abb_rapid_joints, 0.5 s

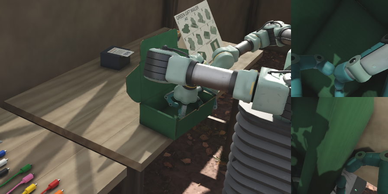R joints 75 52 -99 117 -117 49 -20, 450 -119 780, 17 54 -82, -24 -79 -57, 84, tips 0 -112 126, 17 10 108, -15 11 104. L joints 92 13 -110 107 -133 77 -38, 478 -23 800, 26 -12 -96, -45 -89 -1, 80, tips 0 107 131, 16 -9 108, -16 -10 108. Torso joints 297. Base. Camera -67 1107 1539, 46 -75 -48, -84 -55 5
T_ROB_R: MoveAbsJ [75.1,51.5,-98.9,116.7,-117.0,48.6,-19.6], vmax, fine, tool0;
T_ROB_R: g_MoveTo 83.8;
T_ROB_R: Set_thumb [0.0,-111.6,126.3];
T_ROB_R: Set_index [16.5,9.8,107.9];
T_ROB_R: Set_middle [-15.0,11.5,104.0];
T_ROB_L: MoveAbsJ [92.0,12.5,-110.5,106.6,-133.3,77.0,-37.6], vmax, fine, tool0;
T_ROB_L: g_MoveTo 80.2;
T_ROB_L: Set_thumb [0.0,106.5,130.9];
T_ROB_L: Set_index [16.3,-9.5,108.1];
T_ROB_L: Set_middle [-16.2,-9.7,108.3];
Set_torso [297.0];
Set_base [0.0,0.0,0.0];

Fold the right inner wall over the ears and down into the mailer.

T_ROB_R: MoveAbsJ [76.2,52.3,-99.0,116.4,-114.3,49.2,-22.8], vmax, fine, tool0;
T_ROB_R: Set_thumb [0.0,-111.2,126.6];
T_ROB_R: Set_index [17.0,9.2,108.3];
T_ROB_R: Set_middle [-16.9,9.9,108.1];
T_ROB_L: MoveAbsJ [97.4,18.0,-110.3,111.5,-129.6,81.4,-37.4], vmax, fine, tool0;
T_ROB_L: g_MoveTo 82.7;
T_ROB_L: Set_thumb [0.0,111.2,125.5];
T_ROB_L: Set_index [16.4,-9.7,108.3];
T_ROB_L: Set_middle [-16.6,-9.4,108.2];
Set_base [-0.1,-0.1,0.0];
